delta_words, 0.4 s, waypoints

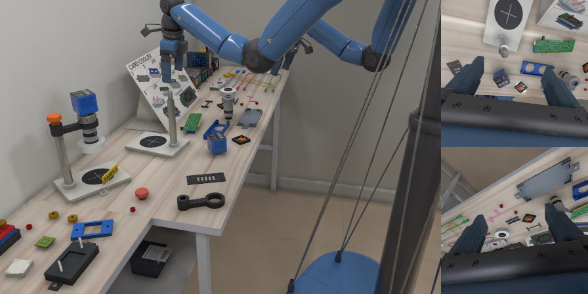R 236 443 1566, -28 94 19, -57 -1 -82, 94. L -166 364 1268, -9 99 15, 28 -12 95, 94. Base. Camera 646, -1 45 89, 100 2 0

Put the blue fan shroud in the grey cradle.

R left 4 down 2 away 2 tipaway 0 L left 4 down 3 away 2 tipaway 0 B548522500
